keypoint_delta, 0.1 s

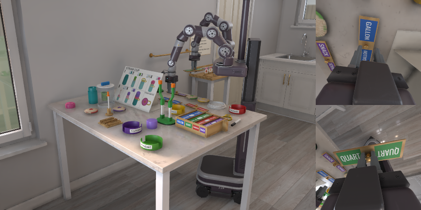R 343 487 2583, -1 100 0, 86 1 50, 17. L 111 579 2101, 1 100 -1, -78 0 -63, 38. Base. Camera 1555, 0 32 95, 100 0 0

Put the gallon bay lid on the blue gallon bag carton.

R500500500505500503495500497 L494515517500500500496499505 B500500500
